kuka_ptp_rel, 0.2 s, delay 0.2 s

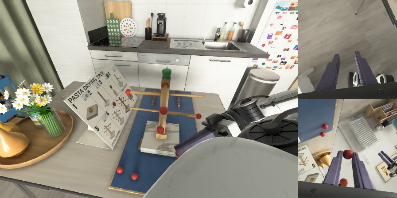R joints 50 132 -104 129 0 56 -97, 207 -312 185, 48 79 -37, -52 60 61, 23. L joints 130 69 -107 126 101 -91 -112, 393 289 274, 24 0 -97, 21 -98 5, 36. Torso joints 331. Base. Head -50 36. Camera 126 -67 556, 52 -62 -59, -77 -64 0

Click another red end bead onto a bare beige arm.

R: PTP_REL {A1 -4.35, A2 2.63, A3 5.06, A4 -6.34, A5 4.27, A6 9.30, A7 11.35}
R: GRIP(0.0)
